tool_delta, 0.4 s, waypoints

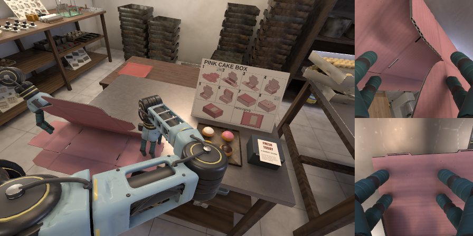R -62 580 464, 0 100 0, -24 0 -97, 59, tips 19 -38 131, 19 37 131, -19 38 131, -19 -38 131. L -443 517 528, 54 83 -11, 72 -40 57, 90, tips 19 53 131, 19 -53 131, -19 -53 131, -19 53 131. Base. Camera 1447, 5 66 75, 100 -8 0

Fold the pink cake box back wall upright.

R500500507500500500498t500500500i500498500m500499500r500501500 L516505522525518530501t500500500i500500500m500500500r500498500 B500500500
